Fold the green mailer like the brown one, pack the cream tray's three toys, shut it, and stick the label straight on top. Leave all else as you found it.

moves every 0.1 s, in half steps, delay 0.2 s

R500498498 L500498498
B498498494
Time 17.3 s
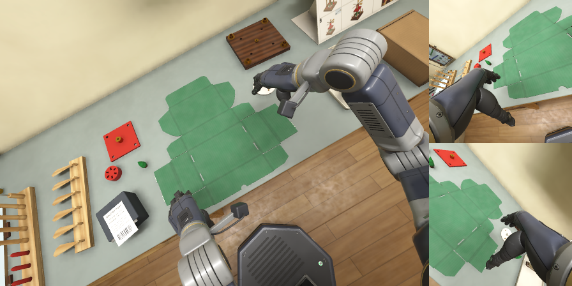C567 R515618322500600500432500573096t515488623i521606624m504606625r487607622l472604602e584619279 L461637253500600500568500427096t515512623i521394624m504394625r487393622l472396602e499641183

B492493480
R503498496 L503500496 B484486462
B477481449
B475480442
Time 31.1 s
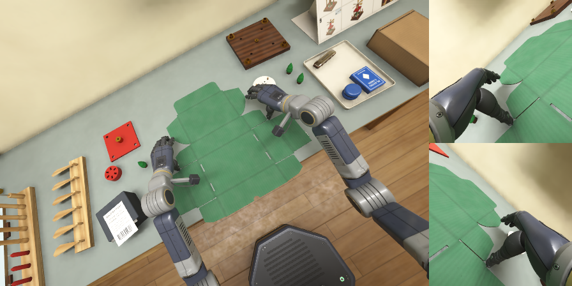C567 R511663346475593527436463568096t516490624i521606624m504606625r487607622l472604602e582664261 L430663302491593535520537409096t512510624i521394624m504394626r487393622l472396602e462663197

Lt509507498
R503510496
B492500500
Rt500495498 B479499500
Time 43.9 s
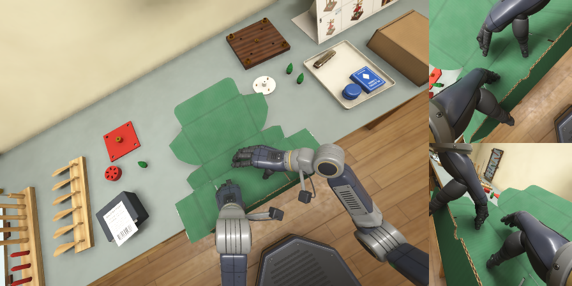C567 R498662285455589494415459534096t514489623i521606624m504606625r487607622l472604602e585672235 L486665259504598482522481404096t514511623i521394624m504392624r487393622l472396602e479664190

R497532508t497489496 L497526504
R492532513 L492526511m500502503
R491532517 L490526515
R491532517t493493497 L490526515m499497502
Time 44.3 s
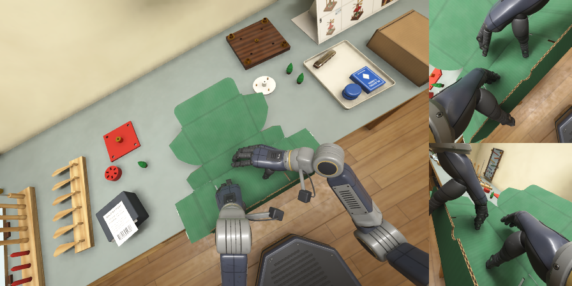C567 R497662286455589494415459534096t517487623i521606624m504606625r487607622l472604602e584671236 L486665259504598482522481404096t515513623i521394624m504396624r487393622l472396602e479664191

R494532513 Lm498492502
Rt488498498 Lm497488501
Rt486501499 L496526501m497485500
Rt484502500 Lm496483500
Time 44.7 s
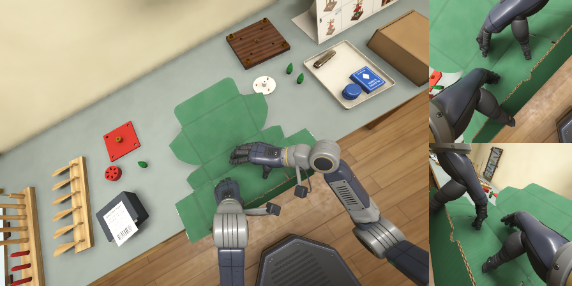C567 R496662288455589493415460535096t522481620i521606624m504606625r487607622l472604602e584670237 L485665262504598482521482404096t515513623i521394624m506404626r487393622l472396602e479663192

Rt484504500 Lm496481499
Rt483505500 L496522499t500497501m496479498
Rt483506501 L496508497m496477497
Rt483507501 L499498496m496477496
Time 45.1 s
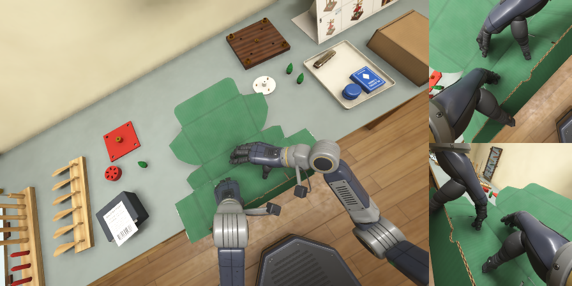C567 R496662288455589493415460535096t521481621i521606624m504606625r487607622l472604602e584670237 L485665262504598482521481404096t515513623i521394624m505403627r487393622l472396602e479663192

Rt483508501 L503496492m497483496
Rt483510502 L508498489t499498500m499492497
Rt482512503 L506508489m502508502
R500526502t481513503 L504520490t499498500m503512503
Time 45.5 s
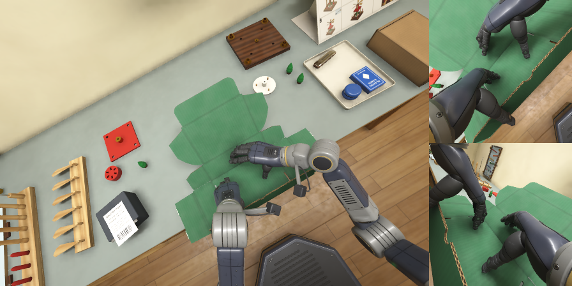C567 R496662288456589492415461536096t522480620i521606624m504606625r487607622l472604602e583670237 L486663259506597478521477405096t516511623i521394624m501379623r487393622l472396602e479662193

R502516500t481514503 L501526494m503512503
R505496497t482514503 L503528494t499497501m503514504
R511456492502500510500t485513502 L503528492t499496501m502518504
R523428496498506512500t494506501 L503526492m503521504
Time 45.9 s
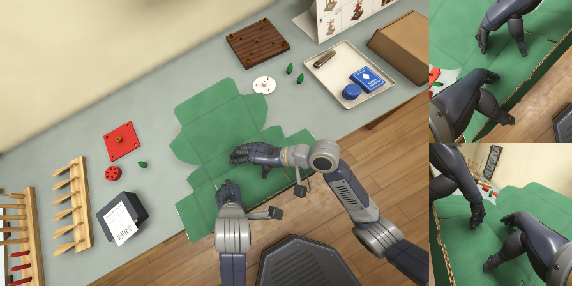C567 R496662288456589493415461536096t514487622i521606624m504606625r487607622l472604602e584671237 L486665258505598481522480405096t516511623i521394624m502380622r487393622l472396602e480664190

R537440522494516513500t507496500e513496510 Lt500496501m502522504
R545468548487524516500t511492499 Lm502524504
R545486560485528518500t510493499 Lt500499500m502524504
R543496561483530516500 Lm502523505
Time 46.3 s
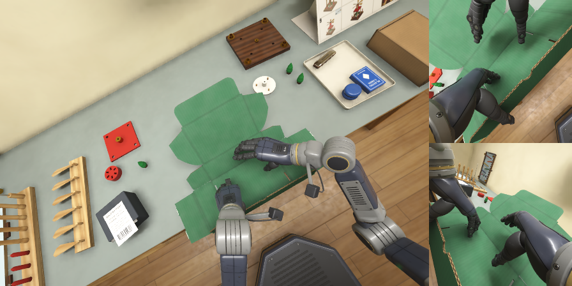C567 R502651291448585494422456544096t507493624i521606624m504606625r487607622l472604602e586670239 L486665259504598482522482404096t515508624i521394624m504386622r487393622l472396602e480665190

R543500563484530514500 Lm501521505
R543500563486530514500 Lm501519504
R543500563483530516500 Lm500517504
R543498561483530516500 Lm500514503
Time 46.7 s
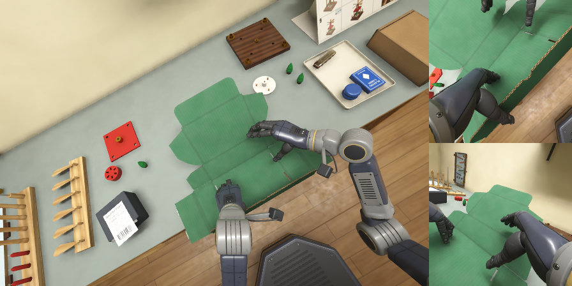C567 R512649305437578497440454566096t515488623i521606624m504606625r487607622l472604602e588671237 L486665259504598483522482404096t515508623i521394624m505396624r487393622l472396602e480665190

R541498561486530514500 Lm500512503
R541498561486530514500 Lm500511503
R541498561483528516500 Lm500510503
R541500563483528516500
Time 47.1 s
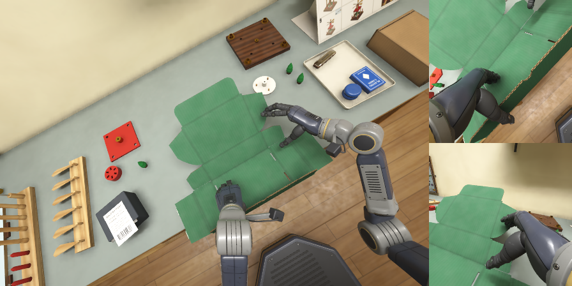C567 R521649319428570503462458582096t515488623i521606624m504606625r488607622l472604602e588671238 L486665259504598483522482404096t515508623i521394624m505398625r487393622l472396602e480665190

R541502563486530514500 Lt501500500m500509503
R531512562486528512500 Lm500508503
R513536557490522511500 Lm500507503
R493556547493514507500 Lm500507503
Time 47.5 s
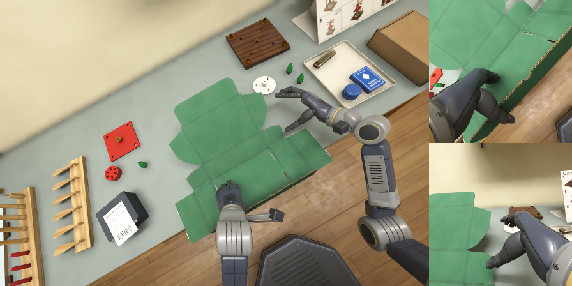C567 R530649334422562512486465593096t515488623i521606624m504606625r488607622l472604602e588669240 L486665259504598483522482404096t516508623i521394624m505398626r487393622l472396602e480665189

R475566532 Lm500506503
R462552510500504500500 Lm500505503
R455518479502504498500 Lt499500500
R464484456505508497500 Lm499503503
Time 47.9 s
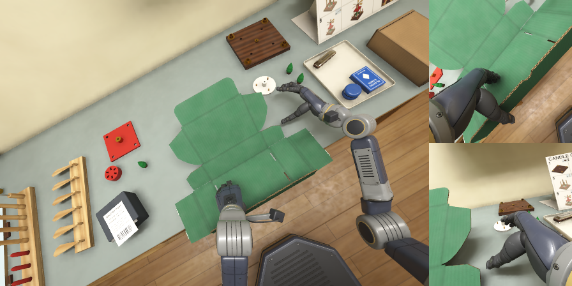C567 R528660343421559515496470595096t515488623i521606624m504606625r487607622l472604602e586669240 L486665259504598483522483404096t516508623i521394624m504397626r487393622l472396602e480665189

R494462448509518495500 Lm499503502
R516454448511526494500 Lm499502502
R517454446514526490500t501499500 Lm499501502
R504456446517524484500
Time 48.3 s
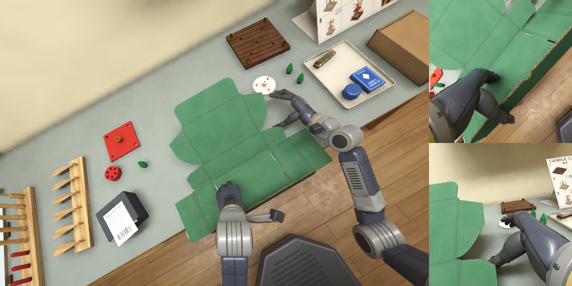C567 R524656335424560526505465594096t514489623i521606624m504606625r488607622l472604602e584674230 L487665258504598483522483404096t516508623i521394624m504397626r487393622l472396602e480665189

R490460450517522480500 Lm500500502
R475466454518520476500t501499500 Lm500500501
R458474461517512470500 Lm500499501
R442482469515506468500
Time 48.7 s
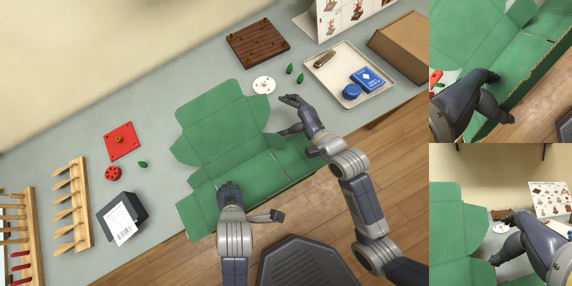C567 R524647324439563547516452586096t515488623i521606624m504606625r488607622l472604602e581676223 L487665258504598483522483404096t516508623i521394624m504396626r487393622l472396602e480665189

R430494479509502471500t502498499 Lm500499501
R425510488502500476500 Lm500498501
R431524501497498481500
R448528506494496489500t502499500 Lm499497502
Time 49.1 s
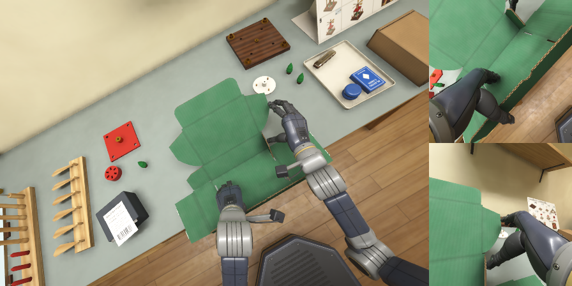C567 R512644318456570555508442581096t514487623i521606624m504606625r488607622l472604602e574673225 L487665258504598483522482404096t516508623i521394624m504396625r487393622l472396602e480665189

R475516504t502500500
Lm499496502
R498500500500500500500t501500500
hold
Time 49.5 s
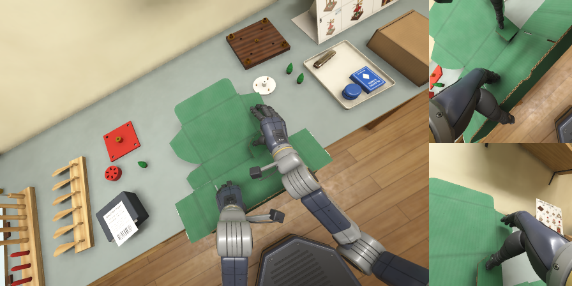C567 R503649319460575552502444583096t516487622i521606624m504606625r488607622l472604602e571671227 L487665258504598483522482404096t516508623i521394624m504396625r487393622l472396602e480665189

R495504503 Lm499495501
R489512506498498500500t501500500
R490508502496498499500t501501500
R513480482495496505500 Lm499494501
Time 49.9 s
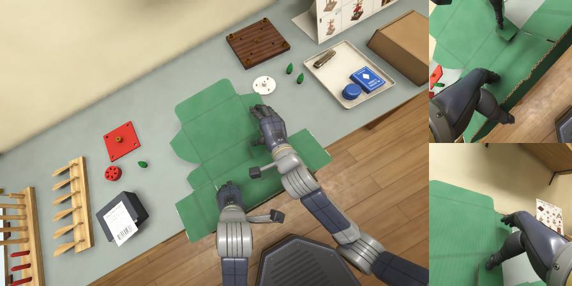C567 R503649319460575552502444583096t515487623i521606624m504606625r488607622l472604602e570671227 L487665258504598483522482404096t516508623i521394624m504395626r487393622l472396602e480665189

R538452461494492511500 Lm499494500
R556444450494488513500 Lm499493500
R567452446494486513500t499500500
R578474443490482511500
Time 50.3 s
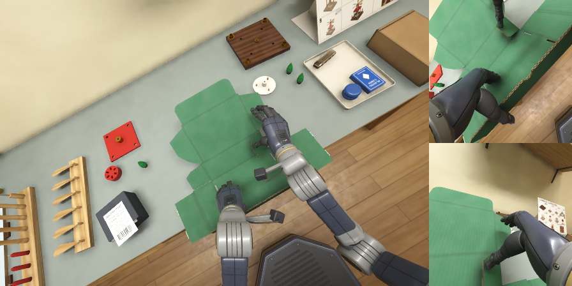C567 R506645315455575548501446584096t516488623i521606624m504606625r488607622l472604602e572672226 L487665258504598483522482404096t516508623i521394624m504395626r487393622l472396602e480665189

R586492445487480508500 Lm499493501
R590502445485478508500
R588506445485478508500 Lm499493500
R588512445487478508500 Lm499492500
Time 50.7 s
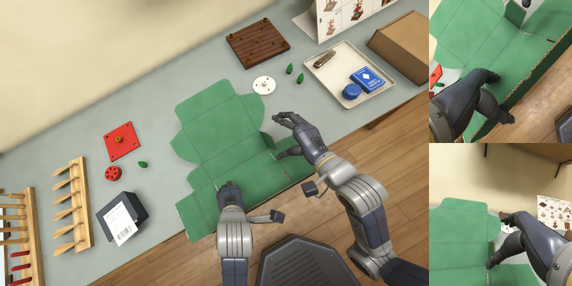C567 R524638300442574534493453588096t515488623i521606624m504606625r488607622l472604602e582677221 L487665258504598483522482404096t516508623i521394624m504395625r487393622l472396602e480665189

R578522452489480506500
R553544470491486503500
R528564492494492501500
R504564515496496499500 Lm500492500
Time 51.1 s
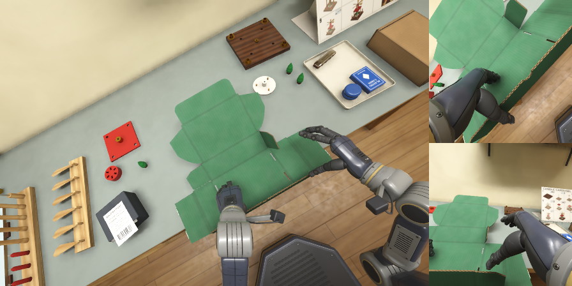C567 R542641289434572519483460590096t515488623i521606624m504606625r488607622l472604602e591680212 L487665258504598483522482404096t516508623i521394624m504394625r487393622l472396602e480665189

R485550532494496497500
R466530549492494497500
R451512555491494494500
R439508543487492492500 Lm499492500
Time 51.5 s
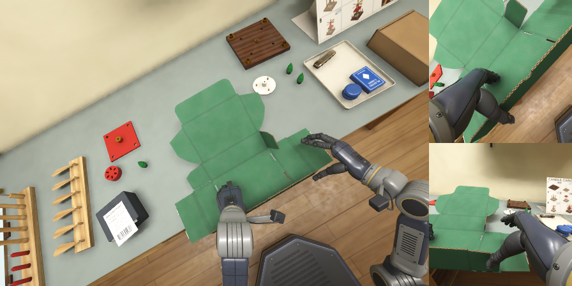C567 R542653292433574513478464591096t515488622i521606624m504606625r488607622l472604602e592681211 L487665258504598483522482404096t516508623i521394624m504394625r487393622l472396602e480665189

R429510525485488492500
R422510504481484489500t501503502
R422514484478482486500t503505502
R431516465476482486500t504505502
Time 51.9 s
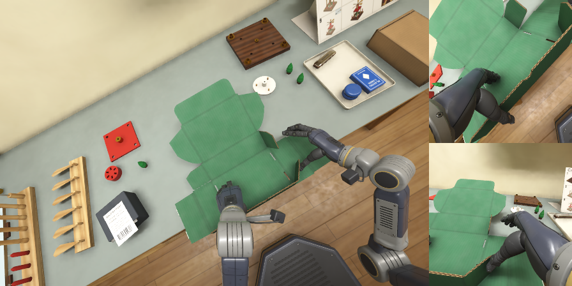C567 R531655299437577502470474592096t513484621i521606624m504606625r488607622l472604602e586677222 L487665258504598483522482404096t516508623i521394624m504394625r487393622l472396602e480665189

R445516453476482486500 Lm500492501
R462514445478484488500
R477506450481486491500t503499499 Lm500491500
R492490474t502496498 Lt499499500
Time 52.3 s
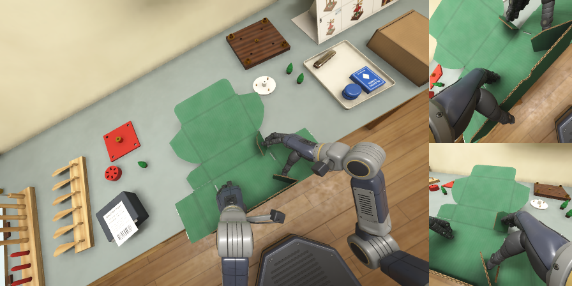C567 R516658290448582476454496589096t514490623i521606624m504606625r488607622l472604602e579673230 L487665258504598483522482404096t516508623i521394624m504394625r487393622l472396602e480665189

R498466498498498498500t501493497
R502432510
R506420513t501494498
R505450509t500499501
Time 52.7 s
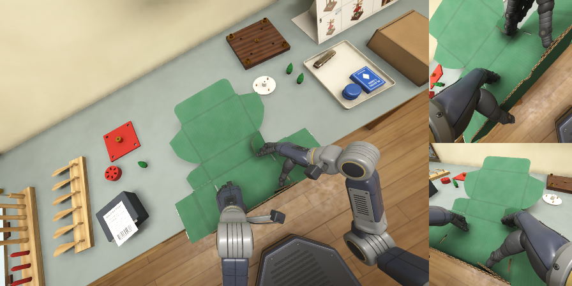C567 R514653286452582469450503586096t516488622i521606624m504606625r488607622l472604602e575668236 L487665258504598483522482404096t516508623i521394624m504394626r487393622l472396602e480665189

Rt499503502
Lt498499500
R498502502t499502501
hold
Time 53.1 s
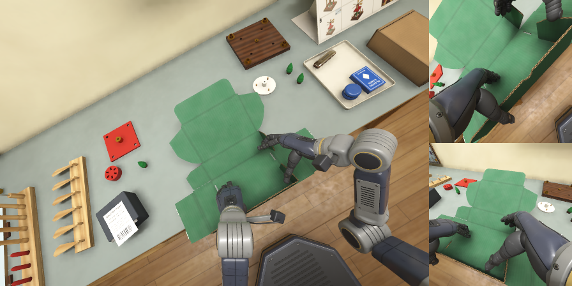C567 R515644287452582469450503586096t516486622i521606624m504606625r487607622l472604602e573665240 L487665258504598483522482404096t516508623i521394624m504394626r487393622l472396602e480665189

Lm500491499
R497502504
R495504505
Lt499500500
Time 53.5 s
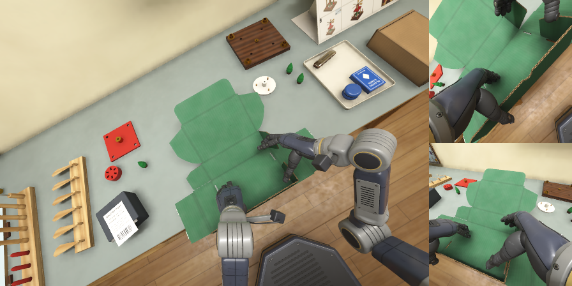C567 R515644287452582469450503586096t515488623i521606624m504606625r487607622l472604602e573665240 L487665258504598483522482404096t515507623i521394624m504394625r487393622l472396602e480665189

hold
hold
hold
Lt500499500
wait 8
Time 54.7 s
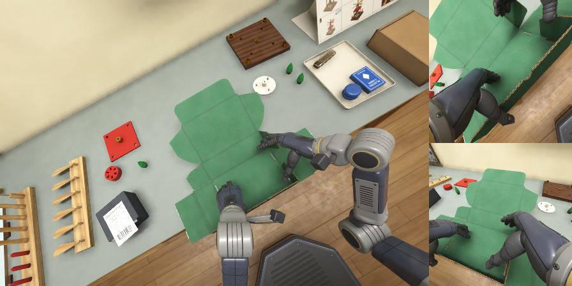C567 R514645287452582469450503586096t515488623i521606624m504606625r487607622l472604602e573665240 L487665258504598482522482404096t516508623i521394624m504394625r487393622l472396602e480665189

hold
hold
hold
hold
Lm499490500
hold
hold
hold
hold
hold
hold
Lt499499501
hold
Lm500490499
hold
Lt499498500
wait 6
R538508506511510506500
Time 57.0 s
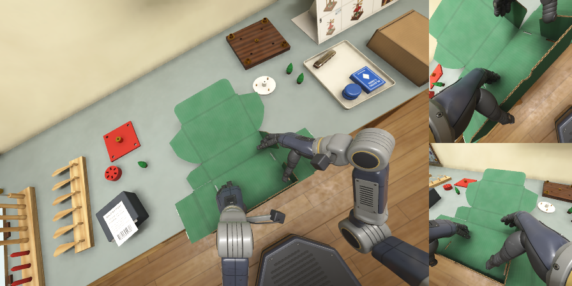C567 R514645287452582469450503586096t515488623i521606624m504606625r487607622l472604602e573665240 L487665258504598483522482404096t515508623i521394624m504394625r487393622l472396602e480665189

R577516510522518514500
R591518512526520516500
R589518512526520514500
R587518512524522514500
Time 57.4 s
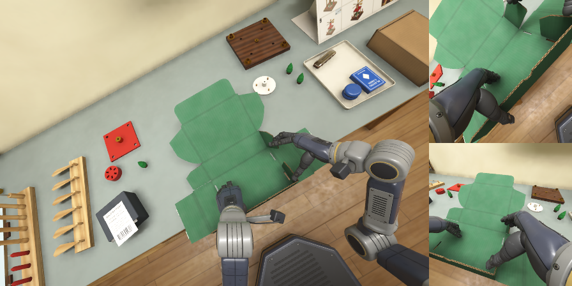C567 R528647290442581486460487591096t515488623i521606624m504606625r488607622l472604602e581673231 L487665258504598483522482404096t515508623i521394624m504393625r487393622l472396602e480665189

R587518512524522514500
R585520511526520514500
R581524511526520514500
R570532507526520514500
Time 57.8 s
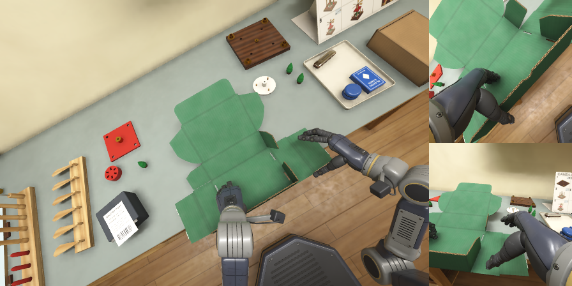C567 R547650293434574512477465591096t515488623i521606624m504606625r488607622l472604602e591680213 L487665258504598483522482404096t515508623i521394624m504393625r487393622l472396602e480665189

R556540503526520514500
R542550501526522514500
R531556499526522514500 Lt500499500
R520554499522518514500
